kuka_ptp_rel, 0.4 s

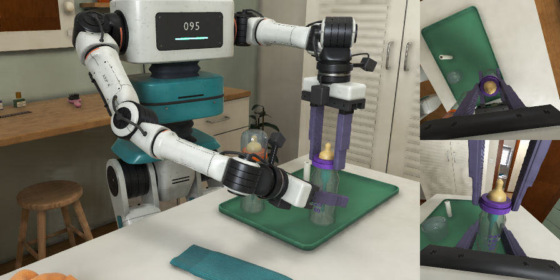R joints 50 0 -36 38 -83 68 -89, 578 105 861, 0 93 -37, 100 0 0, 57. L joints 85 11 -77 58 -100 97 135, 578 84 950, -1 0 -100, 100 -1 -1, 59. Torso joints 374. Base. Camera 1174 -562 1248, -82 49 -29, 52 86 -1

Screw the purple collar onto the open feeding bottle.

R: GRIP(48.2)
L: PTP_REL {A1 0.95, A2 -0.05, A3 -1.97, A4 -0.19, A5 1.57, A6 -0.93, A7 -46.27}
L: GRIP(49.0)
